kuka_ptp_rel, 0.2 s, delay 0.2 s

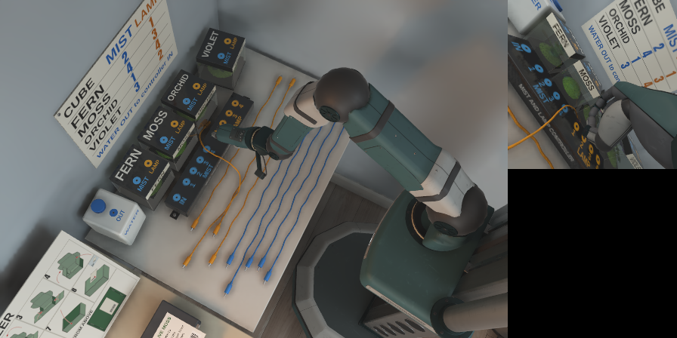R joints -2 55 115 -47 -19, 636 22 112, 37 -18 -91, 91 28 31, 0, tips 18 37 105, 20 51 107, 6 45 63. Torso joints 725. Base. Camera 253 469 1361, 19 -31 -93, -83 -56 2

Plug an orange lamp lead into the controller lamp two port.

PTP_REL {A1 -1.72, A2 -0.33, A3 0.85, A4 0.01, A5 -11.46}
SET_thumb({thumb_x 0.6, thumb_y 5.5, thumb_z -2.6})
SET_index({index_x 1.2, index_y -4.6, index_z -3.1})
SET_middle({middle_x 0.0, middle_y -0.1, middle_z -1.5})
